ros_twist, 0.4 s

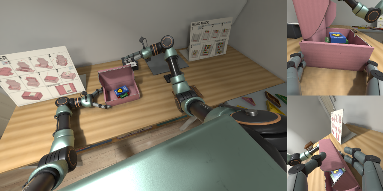R 614 -123 227, 21 93 -31, 84 -33 -43, 42, tips 0 -30 145, 12 29 147, -12 29 147. L 560 65 23, -1 -98 -21, -100 1 0, 126, tips 0 74 145, 12 -75 144, -12 -75 145. Base. Head -22 55. Camera 121 -27 583, 53 -21 -82, -37 -93 0

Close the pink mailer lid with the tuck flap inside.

right_twist: {linear: {x: 0.002, y: 0.020, z: -0.003}, angular: {x: 0.00, y: 0.00, z: 0.00}}
right_gripper: {position: 0.042}
right_thumb: {thumb_x: 0.000, thumb_y: 0.000, thumb_z: 0.000}
right_index: {index_x: 0.000, index_y: 0.000, index_z: 0.000}
right_middle: {middle_x: 0.000, middle_y: 0.000, middle_z: 0.000}
left_twist: {linear: {x: 0.000, y: 0.000, z: 0.000}, angular: {x: 0.00, y: 0.00, z: 0.00}}
left_gripper: {position: 0.117}
left_thumb: {thumb_x: 0.000, thumb_y: 0.014, thumb_z: -0.003}
left_index: {index_x: 0.000, index_y: -0.005, index_z: 0.001}
left_middle: {middle_x: 0.000, middle_y: -0.004, middle_z: -0.002}
cmd_vel: {linear: {x: 0.000, y: 0.000}, angular: {z: 0.000}}
head: {pan: 0.00, tilt: 0.00}
